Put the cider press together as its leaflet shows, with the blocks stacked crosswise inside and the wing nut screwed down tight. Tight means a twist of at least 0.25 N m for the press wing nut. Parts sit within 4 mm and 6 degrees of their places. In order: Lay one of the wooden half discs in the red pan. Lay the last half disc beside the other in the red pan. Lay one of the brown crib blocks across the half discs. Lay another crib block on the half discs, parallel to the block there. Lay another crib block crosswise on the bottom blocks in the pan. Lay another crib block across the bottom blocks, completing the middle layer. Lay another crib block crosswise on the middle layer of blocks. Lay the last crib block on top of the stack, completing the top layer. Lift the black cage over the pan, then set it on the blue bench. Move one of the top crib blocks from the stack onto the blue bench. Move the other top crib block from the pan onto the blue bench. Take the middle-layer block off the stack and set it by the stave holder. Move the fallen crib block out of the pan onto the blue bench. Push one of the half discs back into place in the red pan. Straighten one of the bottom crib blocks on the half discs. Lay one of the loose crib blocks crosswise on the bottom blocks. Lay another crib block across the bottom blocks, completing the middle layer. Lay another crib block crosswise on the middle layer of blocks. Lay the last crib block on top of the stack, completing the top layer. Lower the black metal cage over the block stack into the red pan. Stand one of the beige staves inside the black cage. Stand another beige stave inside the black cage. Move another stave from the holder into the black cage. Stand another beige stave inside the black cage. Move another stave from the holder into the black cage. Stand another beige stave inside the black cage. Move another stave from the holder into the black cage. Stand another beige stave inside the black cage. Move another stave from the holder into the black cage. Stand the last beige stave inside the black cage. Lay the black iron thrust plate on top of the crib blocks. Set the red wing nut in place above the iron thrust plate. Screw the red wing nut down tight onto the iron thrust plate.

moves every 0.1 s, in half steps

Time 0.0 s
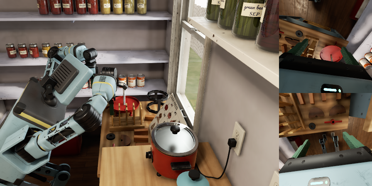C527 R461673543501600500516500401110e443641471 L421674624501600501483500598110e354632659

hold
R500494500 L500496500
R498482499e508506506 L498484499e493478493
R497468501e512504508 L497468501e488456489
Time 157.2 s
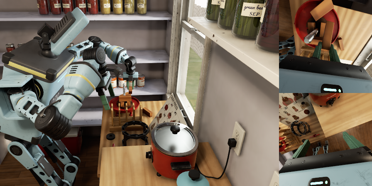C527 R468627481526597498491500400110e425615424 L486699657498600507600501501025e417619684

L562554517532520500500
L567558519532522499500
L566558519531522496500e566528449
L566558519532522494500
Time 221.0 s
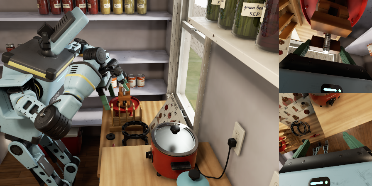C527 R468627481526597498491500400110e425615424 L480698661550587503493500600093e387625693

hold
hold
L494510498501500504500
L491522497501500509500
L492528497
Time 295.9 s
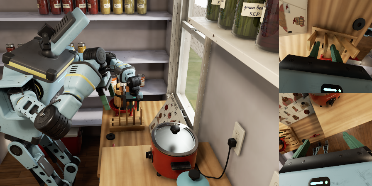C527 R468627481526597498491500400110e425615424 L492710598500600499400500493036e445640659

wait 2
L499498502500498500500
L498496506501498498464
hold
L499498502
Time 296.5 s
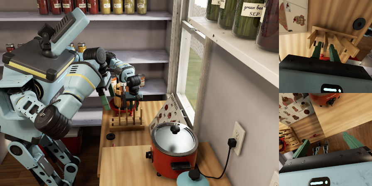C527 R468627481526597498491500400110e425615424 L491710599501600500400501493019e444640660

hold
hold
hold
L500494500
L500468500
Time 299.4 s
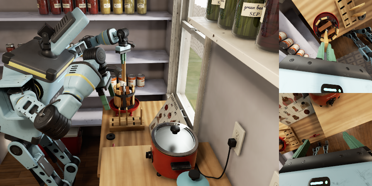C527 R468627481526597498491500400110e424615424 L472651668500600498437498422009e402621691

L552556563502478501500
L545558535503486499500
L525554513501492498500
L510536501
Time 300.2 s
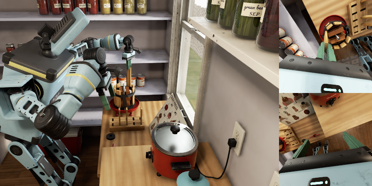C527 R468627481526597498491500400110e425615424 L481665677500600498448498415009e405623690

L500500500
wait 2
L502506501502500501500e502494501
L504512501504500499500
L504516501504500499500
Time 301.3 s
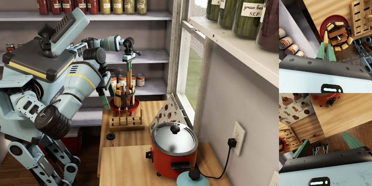C527 R468627481526597498491500400110e425615424 L482669677500600501448500415009e405623690

L500532500
L500562500
L500576500
L501574498
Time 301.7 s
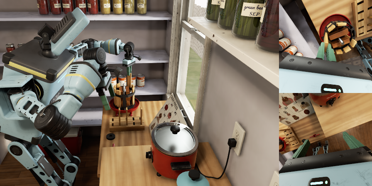C527 R468627481526597498491500400110e425615424 L482680677499600501447500415009e405625690

L499574497
L499570497
L501550498
L500532500
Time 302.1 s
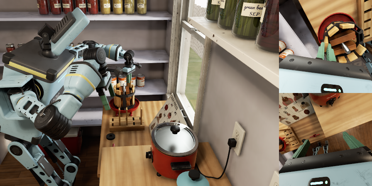C527 R469627481526597498491500400110e425615424 L481694677499600500447500415009e406628689

L500526500
L500526500
L500516500
hold
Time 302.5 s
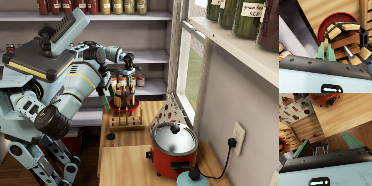C527 R469627481526597498491500400110e425615424 L481699677500600500447500415009e406629689

hold
L500504500
L502510501502498501516
L502510501
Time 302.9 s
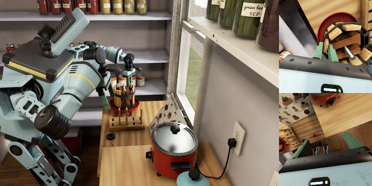C527 R468627481526597498491500400110e425615424 L482700677499600501448501415024e407629689

L500506500500500500500
hold
L500498500
L500474500
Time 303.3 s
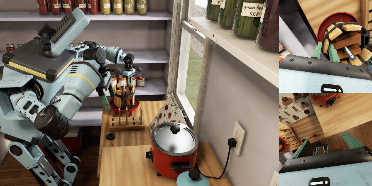C527 R468627481526597498491500400110e425615424 L482700677499600501448500415025e407629689

L503448492500502500500
L513452462500512500500
L525474428500524500500e536492487
L534490410500530500500
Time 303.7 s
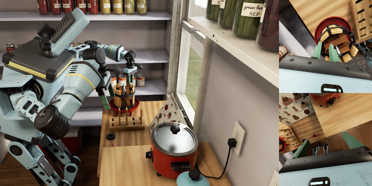C527 R468627481526597498491500400110e425615424 L485691667500600501438501422025e410627688

L535496406500532500503
L531502405500532500500
L527502404500532500500
L519506403500532500500
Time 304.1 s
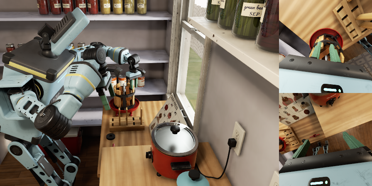C527 R468627481526597498491500400110e425615424 L491692646500600501421501439028e421628682

L511508402500534500503
L498510402500534500500
L489512403500534500500e537502473
L479514404500532500500
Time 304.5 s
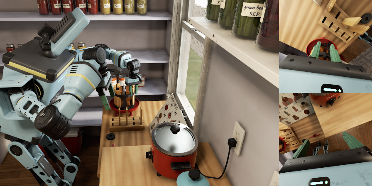C527 R468627481526597498491500400110e425615424 L490694625500600501408501461031e431630676

L472516405500532500503
L466518408499532502500
L466520410497530501500
L468528417498528499500
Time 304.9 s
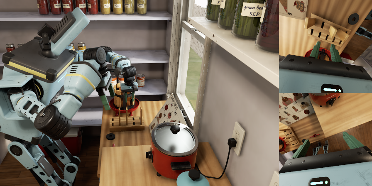C527 R468627481526597498491500400110e425615424 L482698605500600500402500483034e438632669

L471538431500526500500
L483548458e519516475
L495552485500504500503
L501538498
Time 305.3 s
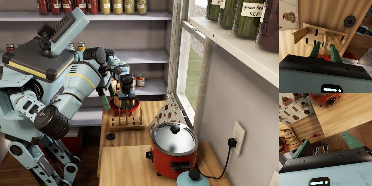C527 R469627481526597498491500400110e424614424 L479708597500600501400500492037e442636664

L500522500
L500508500
hold
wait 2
L502500501500500500463
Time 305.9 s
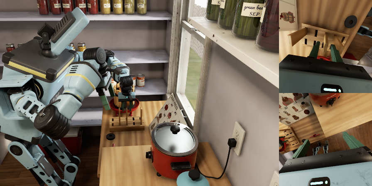C527 R468627481526597498491500400110e424614424 L479710597500600500400500492037e442638663

hold
L500500500
hold
hold
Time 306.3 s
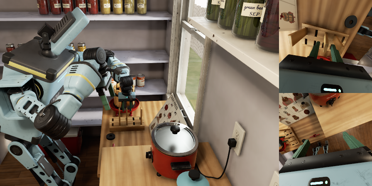C527 R468627481526597498491500400110e424614424 L479710597500600501400500492033e442638663

hold
hold
hold
L500484500
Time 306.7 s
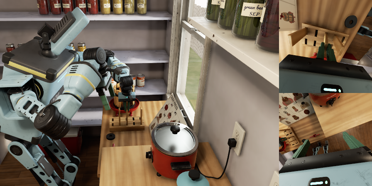C527 R468627481526597498491500400110e424614424 L479710597500600501400500492009e442638663

L500454500
L500430500
L499426504
L502430513500506500500
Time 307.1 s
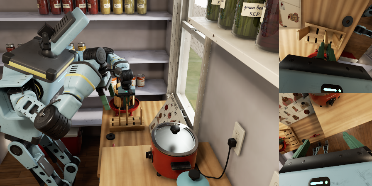C527 R468627481526597498491500400110e424614424 L479697598501600501400501492009e441633665

L502434524500514500500
L503442539497522501500
L505450553497530501500
L506456561498536499500
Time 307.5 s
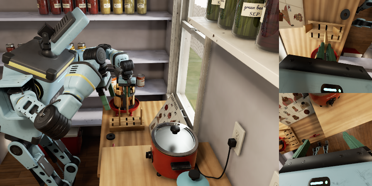C527 R469627481526597498491500400110e424614424 L480685606500600500400500508009e437628671

L507458564501538498500e465476532
L507460566500536500500
L507460566500536500500
L507458566498536499500
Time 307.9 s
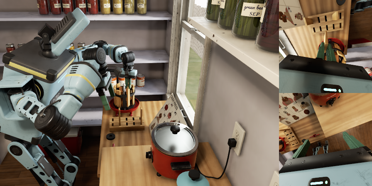C527 R468627481526597498491500400110e425615424 L482676620501600499406501534009e429624677

L505460565498538499500
L507460566501538498500
L507460566501536498500
L507460566500536500500
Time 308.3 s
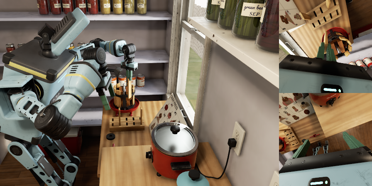C527 R468627481526597498491500400110e425615424 L483668632501600499417501556009e422622682

L506460568500538500500
L504474556500530500500
L499502538500518500500
L497520522500510500500
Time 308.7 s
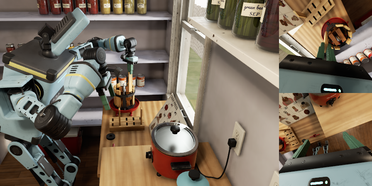C527 R468627481526597498491500400110e425615424 L484662646500600499433501574009e418621684

L497518514
L500508506501502498500
L499504502
hold
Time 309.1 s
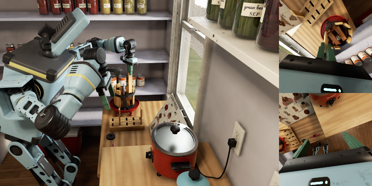C527 R468627481526597498491500400110e425615424 L484665648500600499435501576009e416622685

hold
L500500500
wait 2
L500504500501502503500
L498510499
L499514497504500501500
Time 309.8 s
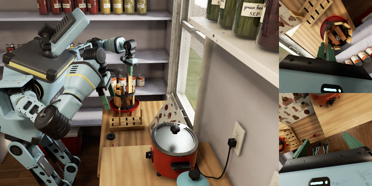C527 R468627481526597498491500400110e425615424 L484666648499600499436500577009e417622685

L499512497e500494500
L500514500
L499516502
L500514500
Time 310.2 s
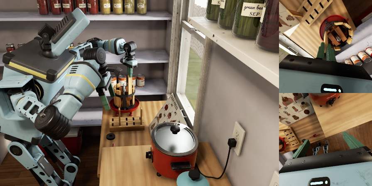C527 R468627481526597498491500400110e425615424 L484669648499600501436499576009e416622685

L500506500
hold
hold
L500530500502500501500
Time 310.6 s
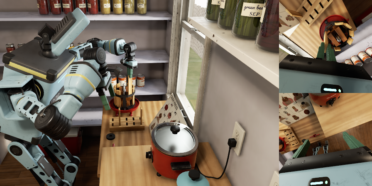C527 R468627481526597498491500400110e425615424 L484670648499600501436499576009e416622685

L500562500
L498578499
L498574499
L498574499
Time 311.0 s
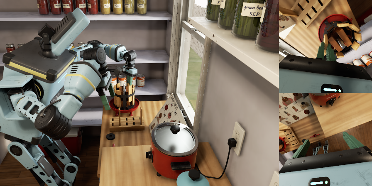C527 R469627481526597498491500400110e425615424 L484686647499600501436499577009e416626685

L498570499
L498552499
L500532500
L500524500
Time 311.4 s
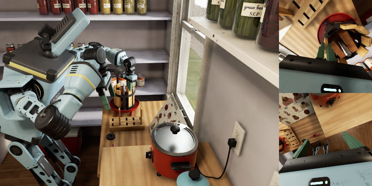C527 R469627481526597498491500400110e425615424 L483697647499600501436499577009e417629685

L500526500
L500518500
hold
hold
L500502500500500500516
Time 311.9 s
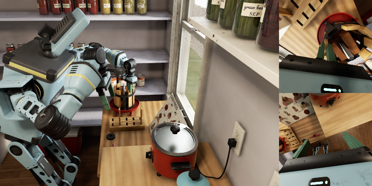C527 R468627481526597498491500400110e425615424 L483699647499600501436499577009e417630684

hold
hold
hold
L501482496500498500500
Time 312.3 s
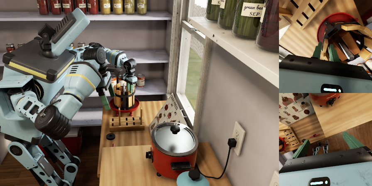C527 R468627481526597498491500400110e425615424 L483700647499600501436499577025e417630684

L503454491500496500500
L513440469500484500500
L529450436500466500500e547484474
L540464415499454502500
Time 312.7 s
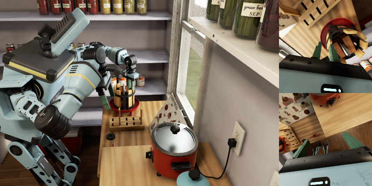C527 R468627481526597498491500400110e425615424 L486690640499600501426499567025e422628682

L543474407499450502500
L542492404500448500504
L543510407500446500500
L542528411500446500504
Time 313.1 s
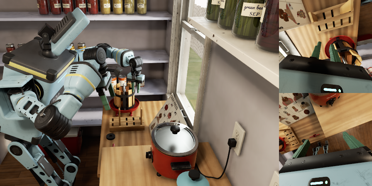C527 R468627481526597498491500400110e425615424 L495687620499600500406499535029e437628670

L540542415500448500500
L536556421500452500500
L533562431499458497500
L523564451499468497504
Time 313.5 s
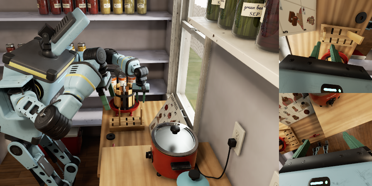C527 R469627481526597498491500400110e425615424 L502697604499600500400499503032e448634656

L512562477
L504550495
L499530502
L500514500
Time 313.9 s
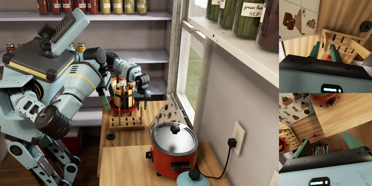C527 R469627481526597498491500400110e425615424 L504709599500600499400500493036e449639653

L500506500
hold
hold
L498502499502500501500e503492497
